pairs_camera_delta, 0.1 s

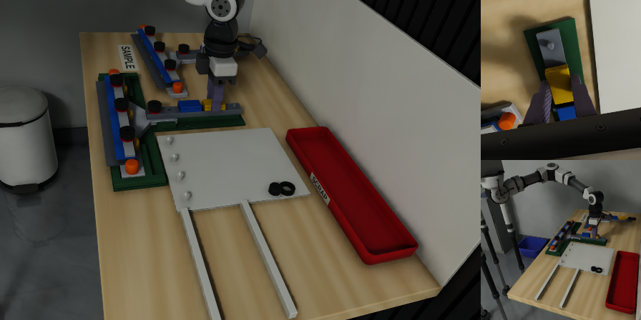R -59 -130 922, -14 77 62, 31 63 -71, 27. Base. Camera 536, 15 -76 -64

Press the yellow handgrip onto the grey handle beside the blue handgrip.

position x=-1 y=+8 z=+6 rotation rx=-0.1 ry=-0.1 rz=+0.1 grip=-10 | base forward=+0 left=+0 turn_left=+0.0
